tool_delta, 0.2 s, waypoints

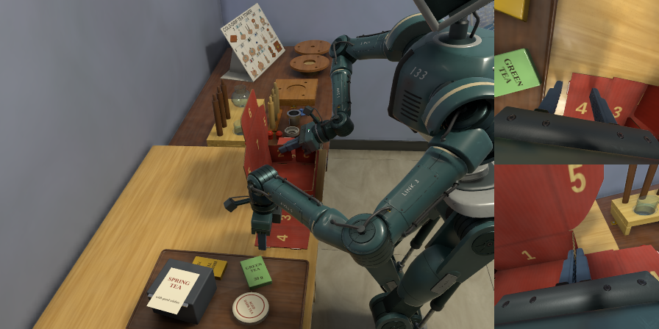R 37 817 1241, -89 43 14, 16 0 99, 2. L -40 851 871, -7 99 10, 18 -9 98, 50. Base. Camera 878, -6 57 82, 100 10 0

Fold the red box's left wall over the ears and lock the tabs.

R491499506500499499501 L500499510 B500500500
